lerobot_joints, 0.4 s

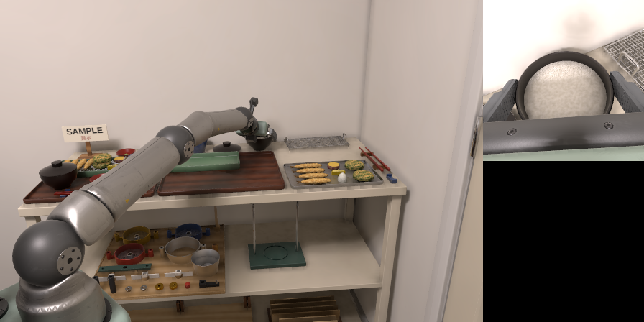R joints -15 72 4 28 12 23 -19, 920 274 871, 77 35 -53, 41 -91 0, 110. Torso joints 383. Base. Camera -138 -672 1333, 66 65 -37, 69 -72 -4
{"j1.pos": -14.5, "j2.pos": 71.9, "j3.pos": 4.5, "j4.pos": 28.2, "j5.pos": 11.8, "j6.pos": 23.1, "j7.pos": -19.1, "grip.pos": 100, "t1.pos": 382.8, "forward.pos": 0.0, "left.pos": 0.0, "turn_left.pos": 0.0}

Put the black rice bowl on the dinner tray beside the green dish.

{"j1.pos": -14.5, "j2.pos": 71.7, "j3.pos": 4.5, "j4.pos": 28.5, "j5.pos": 11.8, "j6.pos": 22.9, "j7.pos": -19.1, "grip.pos": 89, "t1.pos": 382.8, "forward.pos": -0.1, "left.pos": -0.1, "turn_left.pos": 0.0}
